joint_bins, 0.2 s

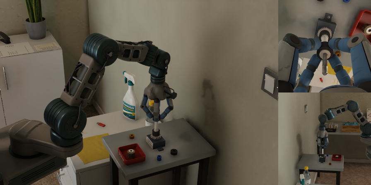R joints 66 -62 29 89 0 61 -134, 553 -187 149, 0 0 -100, -63 78 0, 29, tips 0 -23 157, 24 0 157, 0 25 157, -23 0 157. Torso joints 553. Base. Camera -509 -1151 1028, 62 63 -47, 71 -70 1

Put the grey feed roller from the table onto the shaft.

128 128 128 128 128 128 128 57 128 124 128 132 128 128 128 132 128 124 128 128 128 128 128 128
